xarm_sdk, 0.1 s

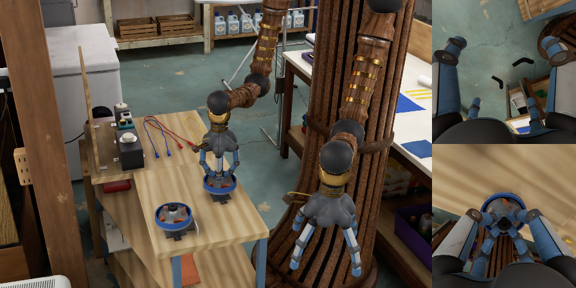R 528 -27 97, 0 0 -100, -62 -78 0, 24, tips 0 -21 178, 22 0 178, 0 23 178, -22 0 178. L 586 542 178, 0 0 -100, 0 -100 0, 195, tips 0 110 179, 110 0 179, 0 -110 179, -110 0 179. Base. Camera 1429 1243 1089, -50 -72 -49, -82 58 -1
right.set_servo_cartesian([528.3, -26.6, 96.9, 179.8, 0.1, -38.5])
right.set_gripper_position(105)
right.move_thumb(0.0, -21.0, 178.2)
right.move_index(22.2, -0.4, 177.9)
right.move_middle(-0.2, 22.7, 177.7)
right.move_ring(-21.5, 0.2, 178.1)
left.set_servo_cartesian([586.2, 542.4, 177.6, 179.9, 0.2, 0.0])
left.set_gripper_position(850)
left.move_thumb(0.0, 109.7, 178.8)
left.move_index(109.8, 0.0, 178.8)
left.move_middle(0.0, -109.8, 178.8)
left.move_ring(-109.8, 0.0, 178.8)
base.move(0.0, 0.0, 0.0)

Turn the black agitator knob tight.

right.set_servo_cartesian([528.4, -27.3, 97.3, 179.7, 0.1, -38.0])
right.set_gripper_position(41)
right.move_thumb(0.0, -11.0, 173.2)
right.move_index(8.2, -0.4, 170.9)
right.move_middle(-0.2, 9.7, 170.7)
right.move_ring(-7.6, -0.8, 171.1)
left.set_servo_cartesian([585.8, 542.2, 177.9, 179.9, 0.1, 0.0])
base.move(-0.1, -0.1, 0.0)
